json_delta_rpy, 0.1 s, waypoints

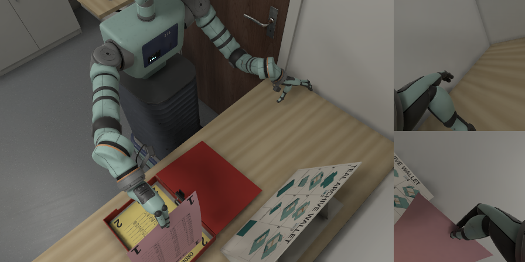R 714 -476 359, 37 -10 -92, 92 -8 38, 0, tips 12 33 106, 14 45 106, 6 37 58. L 616 271 72, 31 -2 -95, -45 -88 -13, 81, tips 12 31 89, 18 -110 89, 4 -111 91. Base. Camera 953 -542 1048, -44 36 -83, 70 71 -7

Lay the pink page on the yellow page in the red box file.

{"right": {"position": {"x": 0.5, "y": -0.2, "z": -25.2}, "grip": 0.01, "thumb": {"thumb_x": 1.1, "thumb_y": 10.1, "thumb_z": -3.0}, "index": {"index_x": 2.1, "index_y": -8.6, "index_z": -2.6}, "middle": {"middle_x": 0.0, "middle_y": 0.0, "middle_z": -0.1}}, "left": {"position": {"x": 0.0, "y": 0.9, "z": -0.3}, "rotation": {"roll": 0.0, "pitch": 0.1, "yaw": 0.6}, "thumb": {"thumb_x": 0.2, "thumb_y": 0.0, "thumb_z": 0.0}, "index": {"index_x": 0.8, "index_y": 0.5, "index_z": 0.6}, "middle": {"middle_x": -0.4, "middle_y": 0.0, "middle_z": -0.2}}, "base": {"forward": 0.2, "left": 0.2, "turn_left": 0.0}}
